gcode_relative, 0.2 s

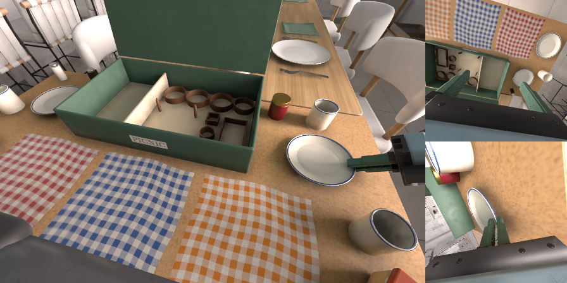R 544 -257 27, 12 74 -66, -10 -65 -75, 7. L 465 407 386, 0 0 -100, 0 100 0, 110. Base. Head 14 50. Camera 236 19 392, 62 16 -77, 24 -97 0

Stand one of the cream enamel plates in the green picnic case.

T1 G91 G1 X-0.2 Y0.1 Z4.8 A0.0 B0.0 C0.0 S0.0
